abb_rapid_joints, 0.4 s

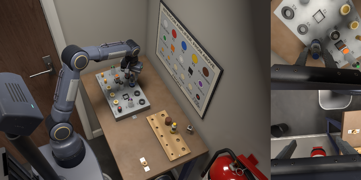R joints -19 -7 -18 108 -22 80 4, 330 -300 222, 0 0 -100, -3 100 0, 110. L joints 7 29 -14 77 -14 69 32, 505 396 123, 0 1 -100, -73 69 0, 42. Torso joints 496. Camera 166 -464 1224, 23 56 -80, 92 -39 0
T_ROB_R: MoveAbsJ [-19.4,-7.2,-18.2,107.5,-22.4,80.2,3.7], vmax, fine, tool0;
T_ROB_R: g_MoveTo 110.0;
T_ROB_L: MoveAbsJ [6.9,28.7,-13.7,76.8,-13.7,68.9,32.1], vmax, fine, tool0;
T_ROB_L: g_MoveTo 41.7;
Set_torso [495.5];

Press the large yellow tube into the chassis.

T_ROB_R: MoveAbsJ [-19.4,-7.2,-18.3,107.5,-22.4,80.2,3.7], vmax, fine, tool0;
T_ROB_L: MoveAbsJ [2.3,26.8,-13.2,72.9,-14.3,76.1,35.5], vmax, fine, tool0;
T_ROB_L: g_MoveTo 44.7;
